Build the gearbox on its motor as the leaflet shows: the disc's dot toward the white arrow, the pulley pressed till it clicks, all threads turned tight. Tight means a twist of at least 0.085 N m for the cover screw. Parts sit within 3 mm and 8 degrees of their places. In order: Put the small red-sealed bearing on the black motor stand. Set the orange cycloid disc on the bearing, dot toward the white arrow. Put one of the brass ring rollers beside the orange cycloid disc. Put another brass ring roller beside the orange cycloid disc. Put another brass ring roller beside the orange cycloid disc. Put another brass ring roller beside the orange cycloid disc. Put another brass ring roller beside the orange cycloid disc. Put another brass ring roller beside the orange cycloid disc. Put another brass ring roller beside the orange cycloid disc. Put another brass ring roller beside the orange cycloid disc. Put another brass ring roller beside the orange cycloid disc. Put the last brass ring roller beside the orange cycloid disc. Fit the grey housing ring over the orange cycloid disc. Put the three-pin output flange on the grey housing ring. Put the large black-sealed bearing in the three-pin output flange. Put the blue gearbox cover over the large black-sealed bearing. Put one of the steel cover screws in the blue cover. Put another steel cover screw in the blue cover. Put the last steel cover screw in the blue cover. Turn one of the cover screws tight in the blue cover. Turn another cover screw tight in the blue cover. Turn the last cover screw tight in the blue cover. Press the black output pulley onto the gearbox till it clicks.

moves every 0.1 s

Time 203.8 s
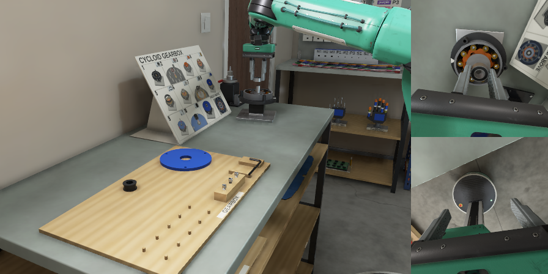C520 R627512557500600500563500578110e699460615 L552566593500600499407501537031e544499499

L507509510
L502507502
hold
L500500498
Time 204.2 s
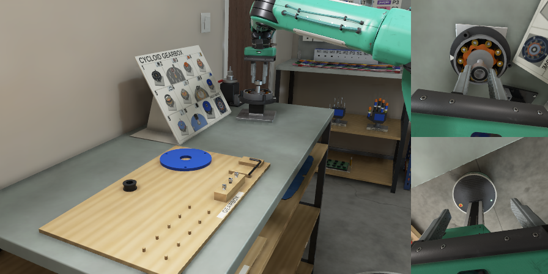C520 R627512557500600500563500578110e699460614 L553569595500600500407500537031e546501502

hold
hold
hold
hold
L499499496
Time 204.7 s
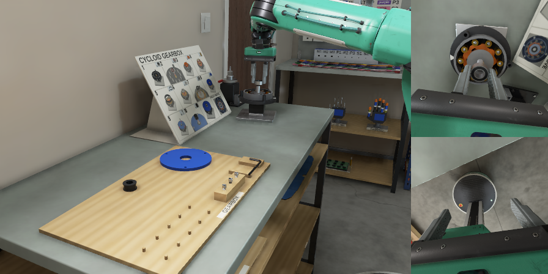C520 R627512557500600500563500578110e699460615 L553569595500600500407500538031e546501502

hold
hold
hold
L500499499
L500501499
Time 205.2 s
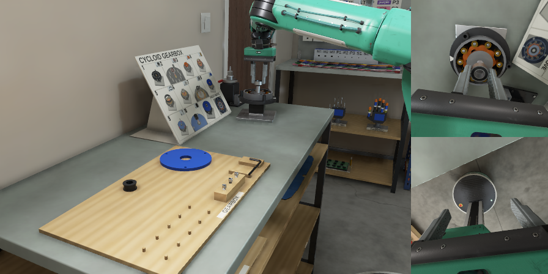C520 R627512557500600500563500578110e699460615 L553569594500600500407500537031e546501502

L500503499
L500504499
L500504498
L501504498
